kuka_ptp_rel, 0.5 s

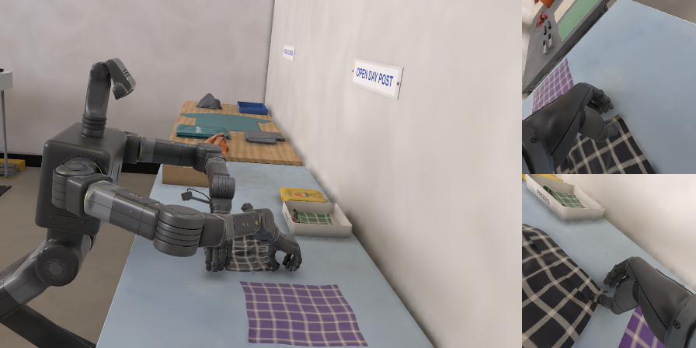R joints 95 39 -99 91 68 -36 45, 610 -93 23, 3 24 -97, 92 37 12, 22, tips 15 28 124, 21 65 125, 4 65 125, -13 66 122, -28 68 110. L joints 92 11 -90 96 87 -62 -8, 403 -102 23, 1 17 -98, 3 98 17, 30, tips 15 -24 124, 21 -69 125, 4 -69 125, -12 -69 122, -28 -72 109. Torso joints 202. Base. Camera 358 -1380 674, 12 95 -28, 99 -10 10

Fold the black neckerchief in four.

R: PTP_REL {A1 1.81, A2 -7.12, A3 -0.38, A4 -10.81, A5 4.14, A6 -3.72, A7 -9.46}
R: GRIP(22.0)
L: PTP_REL {A1 -3.22, A2 0.59, A3 2.46, A4 0.40, A5 -1.25, A6 5.94, A7 -0.65}
L: GRIP(30.2)
